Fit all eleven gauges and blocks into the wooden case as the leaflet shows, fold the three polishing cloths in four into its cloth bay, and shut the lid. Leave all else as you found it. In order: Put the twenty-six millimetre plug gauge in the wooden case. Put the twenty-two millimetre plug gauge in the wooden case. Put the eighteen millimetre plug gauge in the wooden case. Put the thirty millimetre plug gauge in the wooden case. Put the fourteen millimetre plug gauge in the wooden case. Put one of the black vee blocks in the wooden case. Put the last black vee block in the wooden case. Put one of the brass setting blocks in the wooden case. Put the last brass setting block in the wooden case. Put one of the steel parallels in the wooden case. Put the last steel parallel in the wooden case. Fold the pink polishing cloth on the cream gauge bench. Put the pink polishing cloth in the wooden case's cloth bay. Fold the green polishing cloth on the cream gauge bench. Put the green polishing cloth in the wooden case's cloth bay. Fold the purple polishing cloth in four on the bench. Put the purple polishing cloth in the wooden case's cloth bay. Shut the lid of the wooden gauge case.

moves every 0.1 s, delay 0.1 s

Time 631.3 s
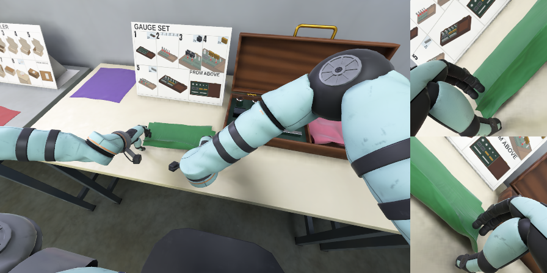C552 R496623325504598521519479596041t512512605i518566605m503566605e544534296 L439623337504598520481520404041t513487604i518434605m503434605e376544281 E511546

R500498496 L500497496
R500497496 L500497496
R500493497 L501493497
R501487498499499500500 L501487499499500500500
R501482499498498500500 L500482499497500500500
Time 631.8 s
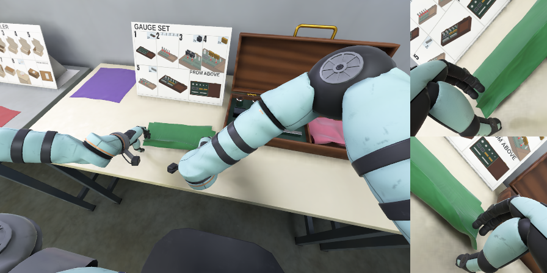C552 R496621324504598521519479596040t512513605i518566605m503566605e544533296 L439621335504598520480520404041t513487604i518434605m503434605e375543280 E511546

R501478500498497500500 L501478500496500501500
R501477500498494500500 L500476503496499501500
R502478502497491500500t500497500i500502500m500502500 L499475505495499501500t500503500i500497500m500497500
R502482504496488500500t500492500i500508500m500508500e520486498 L498475509493500502500t500508500i500492500m500492500
R502485505496486500500t500490500i500510500m500510500e520489498 L498476512493500502500
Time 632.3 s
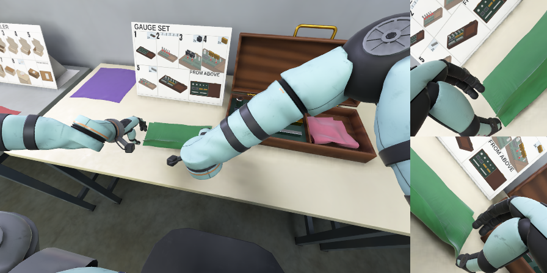C552 R496611325502599517510483598040t512513605i518566605m503566605e550524295 L439610337503599513481513403041t513488604i518434605m503434605e375535277 E511546

R502488505496487500500 L499479512494500501500
R502491504497489500500 L499483510495500501500
R502493502497492500500i500501500 L499487506496500501500
R501495501498494500500 L499491503497500500500
R501496500 L500494501
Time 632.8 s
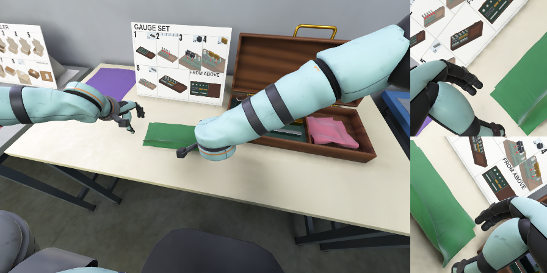C552 R496606327500600510488490599060t512503605i518576605m503576605e559520294 L438601342500600502481502402056t513495604i518426605m503426605e376531278 E511546

L501497500
hold
hold
B500501500
B500510500
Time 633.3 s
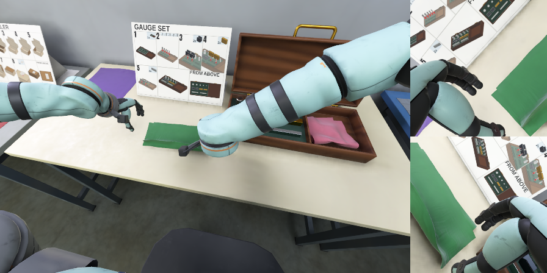C552 R496605327499600509485491598060t512503605i518576605m503576605e561520294 L437600343501600500481500402056t513495604i518426605m503426605e376531278 E511546

R500499499 B500524499
L496500499500500500500 B500538499
B500544499
B500542499
B500531499
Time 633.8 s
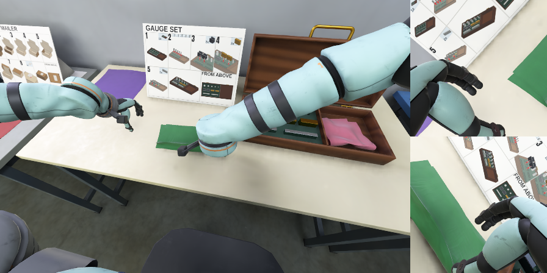C552 R496605327500600509485491598060t512503605i518576605m503576605e563520294 L437600343501600500481500402056t513495604i518426605m503426605e378531277 E511546

B500515500
L511494497
hold
hold
hold
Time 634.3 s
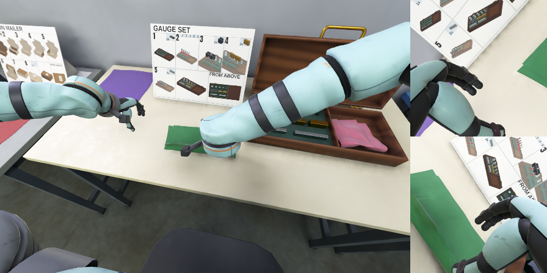C552 R497605327499600509485490598060t512503605i518576605m503576605e560520294 L438599343500600501481500402056t513495604i518426605m503426605e375531279 E511546

hold
hold
hold
hold
hold
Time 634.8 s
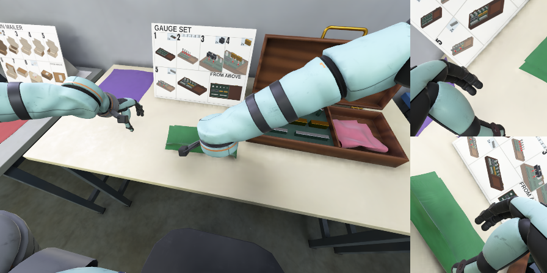C552 R497605327500600509485491598060t512503605i518576605m503576605e561520294 L438600343500600500481500402056t513495604i518426605m503426605e376531278 E512546

R500499500500497500500
R498499503500493501500
R499500505500489501500
R500500506500486502500
R501500507500485502500
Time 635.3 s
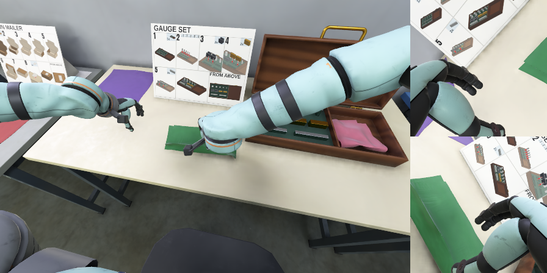C552 R496605329497600509473491596060t512503605i518576605m503576605e564521294 L437600343500600500481500402056t513495604i518426605m503426605e376531278 E511546

R500500507501483502500
R499501508501483502500
R499501508500483502500
R499500508500483503500
R499501507500482502500
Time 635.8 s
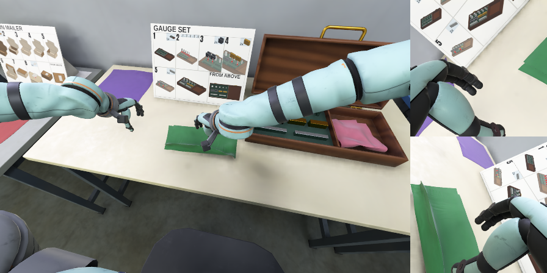C552 R495607334491599507445489583060t512503605i518576605m503576605e571525294 L437600343500600500481500402056t513495604i518426605m503426605e376531278 E511546

R500502507499482501500
R499502505499483499500
R498503504500483498500
R498504503500483498500
R499504503500483497500
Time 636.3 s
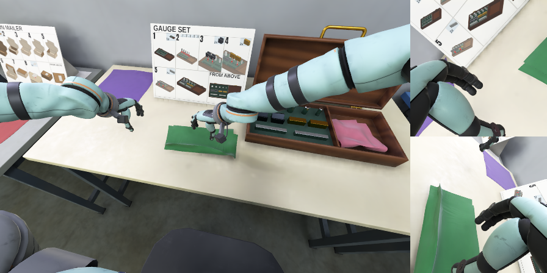C552 R494609338490599503420491560060t512503605i518576605m503576605e565520294 L437600343500600500481500402056t513495604i518426605m503426605e376531278 E511546

R499503504500483497500
R499503503500483497500e467501498
R500505502500483496500e481509501
R500505502500483496500e489513503
R499506502500484497500e492517505
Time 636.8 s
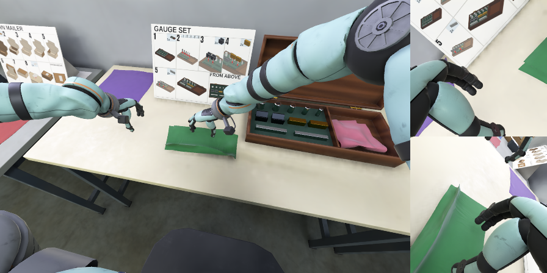C552 R493612341496600501405496531060t512503605i518576605m503576605e546517292 L437600343500600500481500402056t513495604i518426605m503426605e376531278 E511546

R499511501500487497500e495521506
R500515501500492498500e499523507
R500516500500496499500e503521506
R501515498e506518505
R501512498
